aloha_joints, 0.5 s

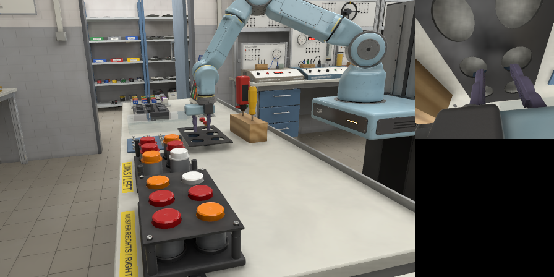R joints 29 58 22 96 -46 38 -87, 587 -142 51, 0 0 -100, 100 1 0, 38. Torso joints 584. Base. Camera 831 952 335, -21 -94 -28, -97 23 -3
[0.511, 1.019, 0.379, 1.668, -0.794, 0.672, -1.523, 0.53, 0.584, 0.000, 0.000, 0.000]

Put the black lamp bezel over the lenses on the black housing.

[0.495, 1.061, 0.359, 1.653, -0.802, 0.636, -1.497, 0.53, 0.584, 0.000, 0.000, 0.000]
